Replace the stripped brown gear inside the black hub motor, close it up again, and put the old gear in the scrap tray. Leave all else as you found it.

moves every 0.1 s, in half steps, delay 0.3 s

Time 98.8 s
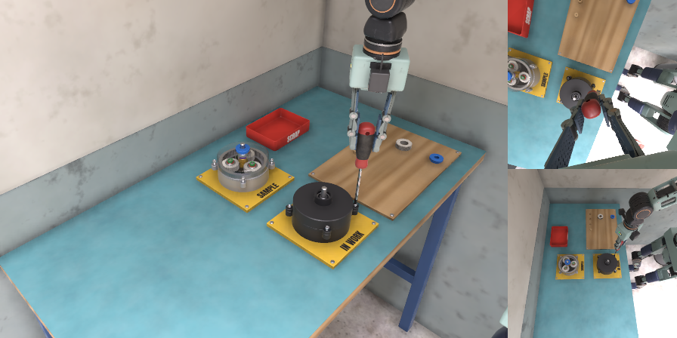C537 R555622431500600500600500504032e616511382

R502504498500386500500
R502504498502384500500
R502504498502384500500
R502504500500384500500
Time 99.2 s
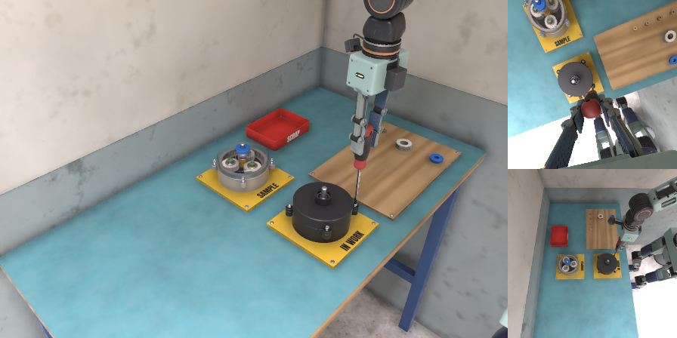C537 R555622430500600500562501578032e617511383

R502504500500386498500
R504504500500384498500
R504504500502386500500e512500510
R504504502500384500500
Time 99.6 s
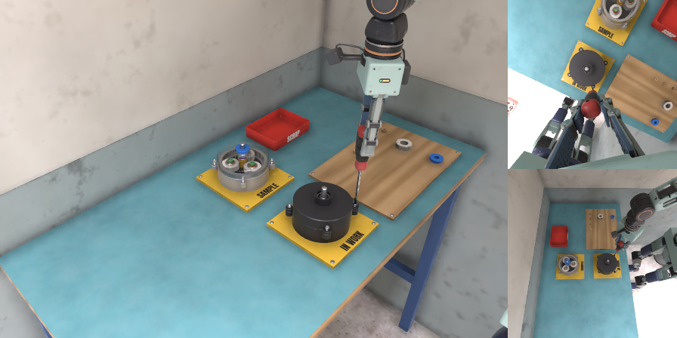C537 R556622430500600500481500598032e619511384

R504504504500384500500
R502504504500384498500
R502504502502392498500
R502504502502432500500
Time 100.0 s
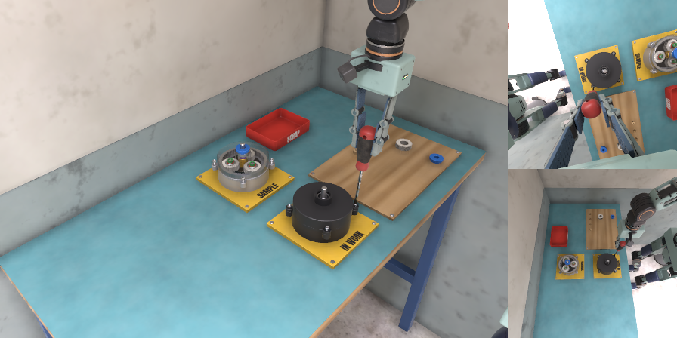C537 R556622430500600500413500550032e621511386

R502504502500476500500
hold
hold
R500496500
